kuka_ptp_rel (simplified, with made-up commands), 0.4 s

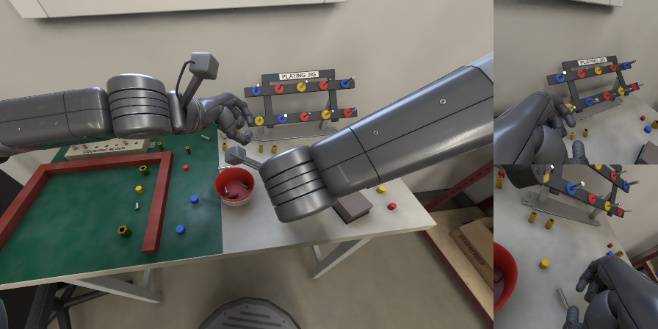R joints 139 12 -119 130 82 -79 139, 392 -57 29, 1 0 -100, 90 -44 0, 12, tips 17 28 107, 17 66 108, 6 43 74, -10 40 66, -22 39 60. L joints 109 52 -87 128 59 -53 107, 482 43 136, 8 -68 -73, -100 -6 -6, 11, tips 17 -29 106, 18 -66 108, 6 -44 74, -10 -40 66, -21 -39 60. Torso joints 180. Base. Camera 160 12 407, 64 9 -76, 12 -99 -2

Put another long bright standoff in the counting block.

R: PTP_REL {A1 -4.72, A2 -0.08, A3 3.14, A4 -1.86, A5 1.07, A6 -6.45, A7 4.07}
R: GRIP(11.5)
L: PTP_REL {A1 -0.10, A2 0.08, A3 -0.05, A4 0.09, A5 -0.14, A6 0.06, A7 0.06}
L: GRIP(11.0)
